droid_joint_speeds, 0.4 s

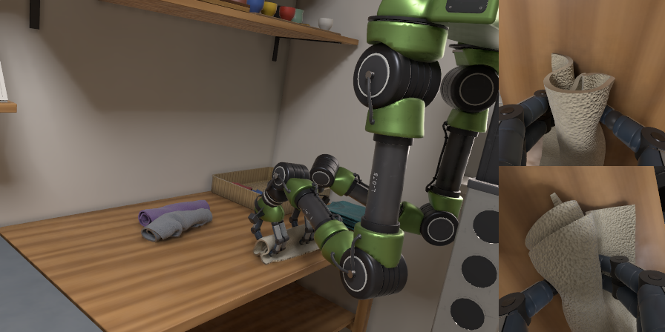R joints -33 -6 119 -28 -89 -134, 407 -61 23, -7 0 -100, -95 31 7, 19, tips 0 -16 144, 12 18 146, -12 20 146. L joints -20 -12 125 -7 -76 -158, 407 95 24, -7 -12 -99, 100 0 -7, 21, tips 0 18 144, 12 -19 145, -12 -20 146. Torso joints 588. Base. Camera -292 1039 533, 63 -74 -23, -73 -67 13

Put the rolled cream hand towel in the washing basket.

[0.00, 0.02, 0.04, -0.01, -0.04, -0.03, 0.99, 0.000, 0.007, -0.002, 0.000, -0.004, -0.002, 0.000, -0.005, -0.001, 0.00, 0.02, 0.05, 0.00, -0.06, -0.01, 0.97, 0.000, 0.000, 0.000, 0.000, 0.000, 0.000, 0.000, 0.006, 0.000, 0.000, 0.000, 0.000, 0.000]
